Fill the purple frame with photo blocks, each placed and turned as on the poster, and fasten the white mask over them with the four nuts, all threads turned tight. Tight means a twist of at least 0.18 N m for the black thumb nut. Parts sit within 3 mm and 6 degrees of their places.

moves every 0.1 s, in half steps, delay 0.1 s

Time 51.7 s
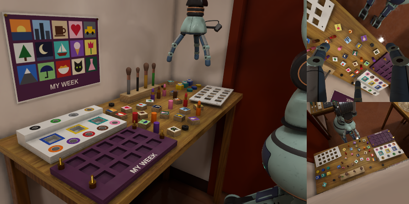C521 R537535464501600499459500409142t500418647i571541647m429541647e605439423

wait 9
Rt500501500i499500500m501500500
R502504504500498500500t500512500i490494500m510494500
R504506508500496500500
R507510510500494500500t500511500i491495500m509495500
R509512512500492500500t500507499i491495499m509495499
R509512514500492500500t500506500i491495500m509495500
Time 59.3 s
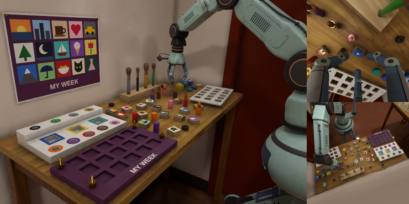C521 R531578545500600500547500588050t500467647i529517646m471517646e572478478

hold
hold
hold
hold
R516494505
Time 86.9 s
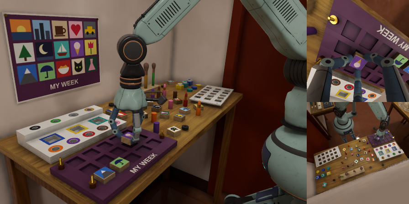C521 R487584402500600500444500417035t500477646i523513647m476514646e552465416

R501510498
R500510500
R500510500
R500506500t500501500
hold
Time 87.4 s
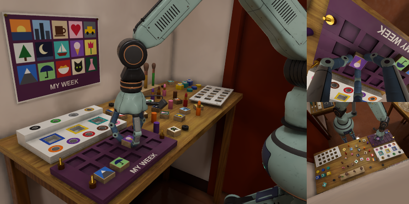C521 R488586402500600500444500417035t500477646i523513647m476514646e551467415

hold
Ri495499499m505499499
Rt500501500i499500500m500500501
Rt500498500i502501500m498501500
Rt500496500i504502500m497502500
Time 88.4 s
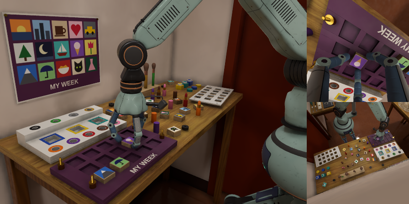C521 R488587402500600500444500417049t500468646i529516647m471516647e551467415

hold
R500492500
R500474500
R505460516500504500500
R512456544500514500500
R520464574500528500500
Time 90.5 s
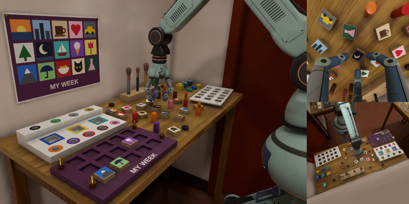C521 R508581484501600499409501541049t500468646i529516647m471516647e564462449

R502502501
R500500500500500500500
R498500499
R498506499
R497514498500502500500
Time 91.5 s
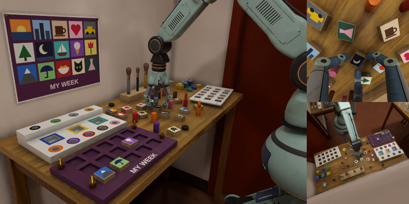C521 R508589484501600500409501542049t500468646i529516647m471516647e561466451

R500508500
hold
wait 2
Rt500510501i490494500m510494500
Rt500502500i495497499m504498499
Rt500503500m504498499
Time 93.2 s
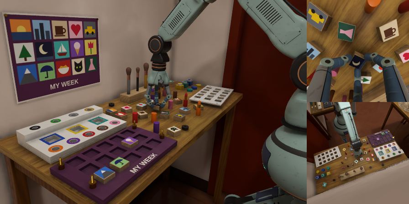C521 R508586484500600500409500542036t500476646i524512647m476513647e562465450

R474434427500448500500
R465452405501428498500
R463476401501424498500
R465492405498424499500i492498497
R466498408498422499500
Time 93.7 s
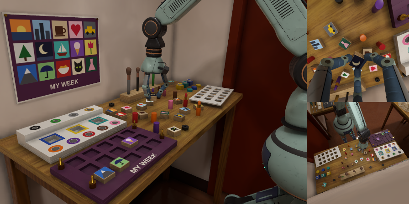C521 R501571464501600501400501494036t500476646i524512647m476513647e566457439

R466500411500424500500
R468502412499422502500
R469500413499422502500
R470500416500424500500
R472500417500424500500
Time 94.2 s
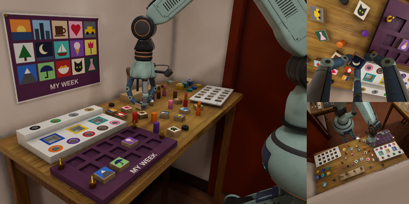C521 R494571442500600501426501433036t500476646i524513647m476513647e563458430

R470502419498424499500
R470500416498422499500
R468500415500422500500
R469500413500422500500
R467500409499422502500
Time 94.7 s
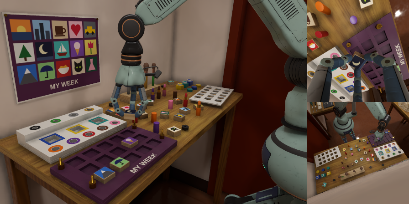C521 R485571416500600501498501400036t500476646i524513647m476513647e557461422

R467502406499422502500
R467506404500424500500
R465520405500426500500
R466538411499430502500
R475550432499448502500
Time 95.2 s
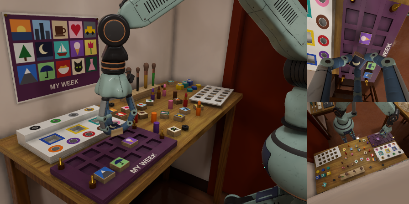C521 R476573390500600501566500425036t500476646i523513647m476513647e550469410

R489554465499474502500
R495540489499490502500
R498518499
R500504500
hold
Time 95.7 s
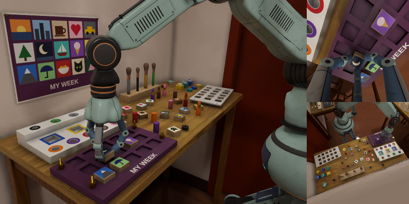C521 R473584380500600500583500445036t500476646i523513647m476513647e544477404

hold
R500500500500502500500
R500504500
R500508500500502500500
R500508500
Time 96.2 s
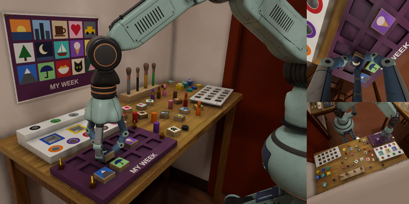C521 R473584380499600500583501444036t500476646i523513647m476513647e544477404

R502510501i492499498m509497497
R502510501
R500508500
hold
hold
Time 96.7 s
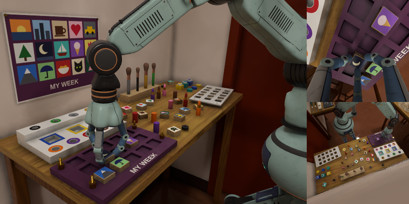C521 R473587380499600500582501443036t500476646i523513647m476513647e543478404

hold
Rt500502499i496499499m505499498
Rt500499500i499500500m500499500
Rt500498500i502501500m498501500
Rt500496500i504502500m496502500
Rt500493500i505503500m496504500
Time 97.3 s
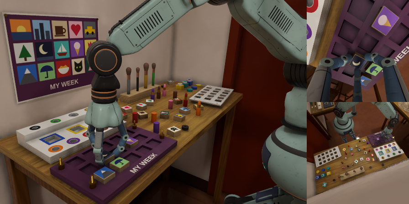C521 R473587380499600500582501443038t500475646i524513647m475513647e543478404

hold
Ri501501500m499502500
hold
hold
hold
R500490500
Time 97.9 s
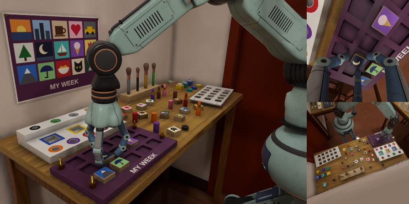C521 R473587380499600500582501443049t500468646i528516647m471517647e543478404

R500474500
R507454510500502500500
R520436527500504500500
R538440550500508500500
R556464579501512498500
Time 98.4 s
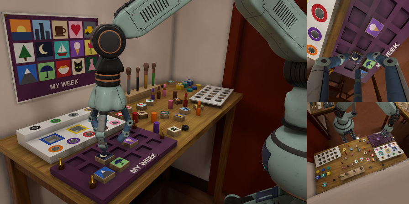C521 R476575384499600500581501441049t500468646i528516647m471517647e547472407

R569488595501514498500
R573496600501516498500
R574498599500518500500
R574500599500520500500
R574500599501520498500
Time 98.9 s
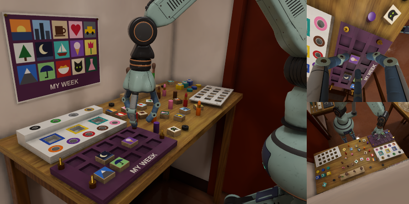C521 R495572411498600500571501430049t500468646i528516647m471517647e562457419

R574500599501520498500
R574500599501520498500
R573500600501520498500
R573500600501520498500
R574500599501520498500
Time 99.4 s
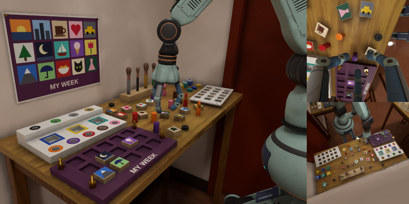C521 R515573439499600500556500417049t500468646i528516647m471517647e575449429

R573500600501520498500
R573500600501520498500
R573500600501520498500
R573500600502520497500
R573500600502518497500
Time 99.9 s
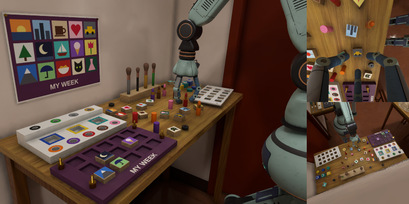C521 R534572466499600499539500408049t500468646i528516647m471517647e584446435

R574500602503518500500
R571506596503516500500
R565518587501514498500
R549532568501510498500
R528544540501506498500
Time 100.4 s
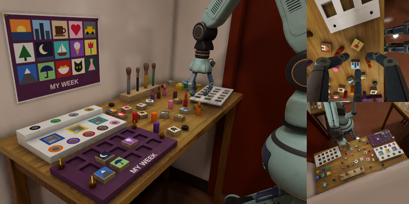C521 R553575492499600500524500403049t500468646i528516647m471517647e587447443

R510538517
R501518506
hold
hold
R500512497
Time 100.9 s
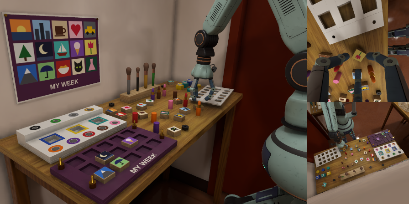C521 R555581495499600500523500403049t500468646i528516647m471517647e585451450

R498524496
R500532497
R500536497500498500500
R498532499
R500524500
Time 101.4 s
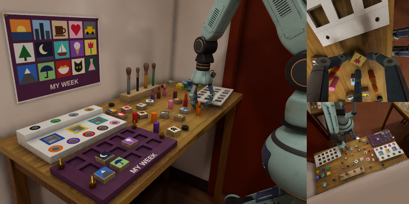C521 R555588494500600500524500403049t500468646i528516647m471517647e582453453

hold
hold
R500500500
hold
Rt500505501i494497500m506497500
Rt500511501m510494500
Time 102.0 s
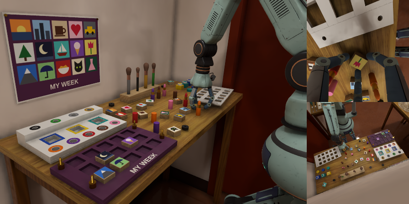C521 R555591495500600500524500403049t500468646i528516647m471517647e580455455

R500502500t500510500
Ri498499499m501499499
Rt500502499i494497498m505498498
Rt500504498i490495496m508496496
Rt500503498m509496497
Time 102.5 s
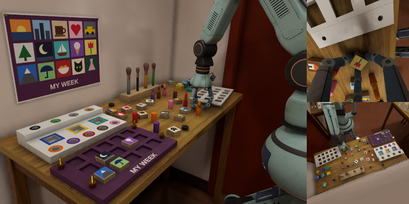C521 R555591495500600500524500403037t500476647i525514647m476513647e580455455

Rt500502499i493497498m507498498
R500498500i494498498
R500488500
R498472499i493498498m507499498
R496446495
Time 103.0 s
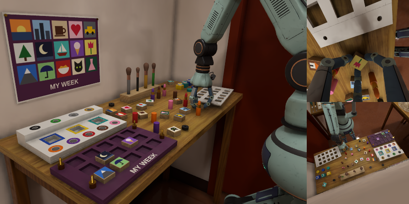C521 R555589495500600500524500403036t500476646i524513647m476513647e581455454

R489422487500502500500
R475412467500508500500
R455414442500516500500i492498498
R439440421500522500500t500503499m508498498
R429468408498526499500i491497497m509498497
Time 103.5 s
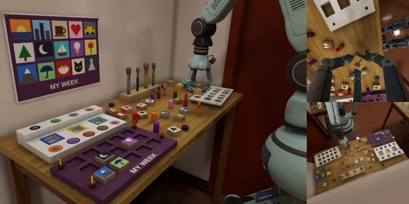C521 R548568485499600501515501401036t500476646i524513647m476513647e589446440

R423488402497528500500
R422498400497530500500
R418502398497532500500
R421502398498532503500
R421502398498532503500
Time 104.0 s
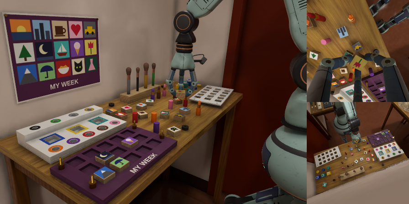C521 R527566458501600501487502401036t500477646i524513647m477513647e587445432

R423502399497532500500
R420502399497530500500
R420506399496530502500
R421514398496528502500
R427526404497526500500
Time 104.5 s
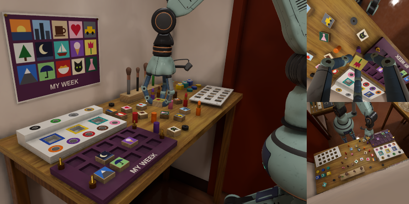C521 R507566430500600501459501409036t500477646i524513647m477513647e576449427

R438552419499524502500t500502499
R453572439499520502500i491498497
R472574464m509499497
R489560487
R498534499
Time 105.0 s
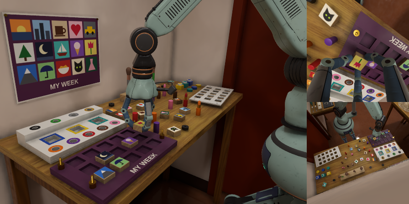C521 R494581413501600501445501417036t500477646i524513647m477513647e559459421

R500512500
Ri490498497
hold
hold
R500504500
R503508500
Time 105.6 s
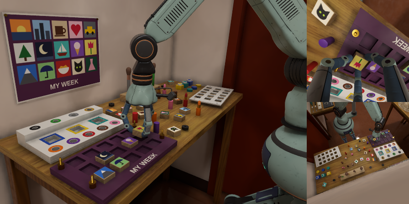C521 R494584413500600501445500417036t500477646i524514647m477514647e557461420

R503510500
R500510500
R500512500
R500512500
R500508500
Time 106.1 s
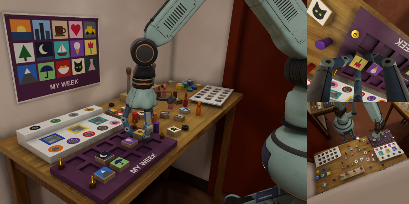C521 R495587413500600501445501417036t500477646i524514647m477514647e556462420

R500504500t500501500
hold
hold
Ri494499498m505499498
Rt500501500i499500500m501500500
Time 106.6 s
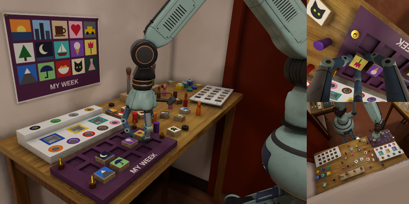C521 R495587413500600500445500417036t500476646i524514647m477514647e555463420

Rt500498500i502501500m499501500
Rt500496500i504502500m497502500
Rt500492500i506503500m495503500
Rt500493500i506504500
Rm498501500
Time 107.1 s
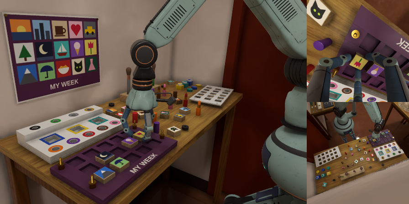C521 R495587413500600501445500417045t500471647i527515646m473516647e555463420

hold
Rt500499500i502502500
hold
R500494500
R500478500
R507462510500504500500i498499500
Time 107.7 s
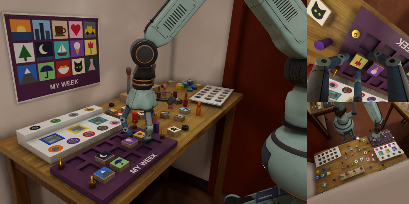C521 R495586413500600501445501417052t500468647i531518646m471516647e555463420

R524452535500518500500i497498500
R539456561500538500500
R552472581500558500500
R560488591498570499500
R560496591498574499500
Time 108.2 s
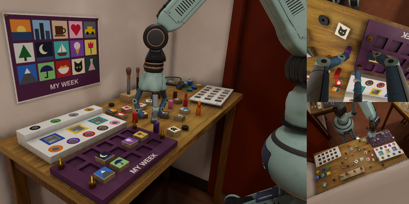C521 R504576427500600500420500440049t500468647i529517646m471516647e566455425

R558498587501574498500
R554500582501574498500
R554500582500576500500
R554500582500574500500
R556500583501574498500
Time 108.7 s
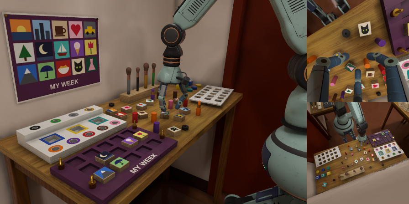C521 R519576451500600499400500508049t500468647i528517646m471516647e575450433

R558502587501574498500
R558502587501572498500
R558506587501566498500
R552514578500556500500
R535526553500536500500
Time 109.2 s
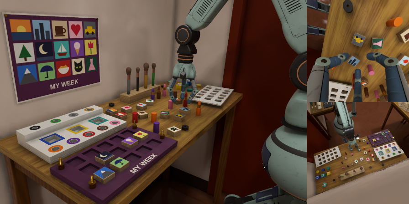C521 R534577475500600499427501569049t500468647i528517646m471516647e580449440

R519526529501518498500
R507514510
R502504501
hold
R500500500
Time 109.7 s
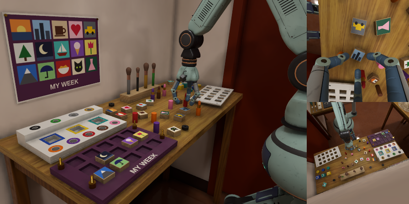C521 R538581481501600499437501577049t500468647i528517646m471516647e579451445

R500504500502498501500
R501514498502492501500
R501524496500488500500
R501530496500490500500
R501532498500494500500
R500528500
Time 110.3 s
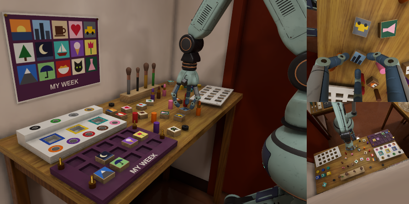C521 R538586480500600500432500573049t500468647i528517646m471516647e577453446

R500520500
hold
hold
hold
hold
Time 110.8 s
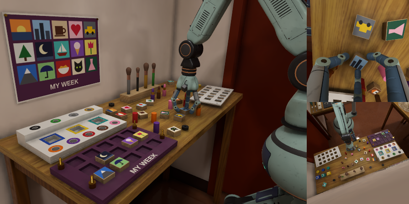C521 R539590480500600500431500572049t500468647i528517646m471516647e574455448

Rt500509500i492495500m509495500
Rt500502500i498498500m504498499
Rt500502500i499499500m503499500
Rt500505500i500501500m501500500
Rt500505500
Rt500505500
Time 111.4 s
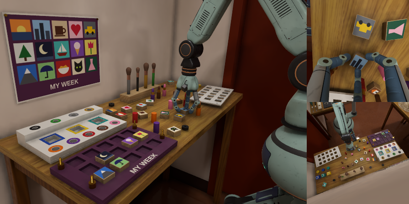C521 R539590480500600500431500572042t500472647i526515647m475514647e574455448

Rt500501499i498499499m503498498
Rt500503498i493496498m507496497
R500496500m508496497
R500486500t500504499
R497468498t500503499
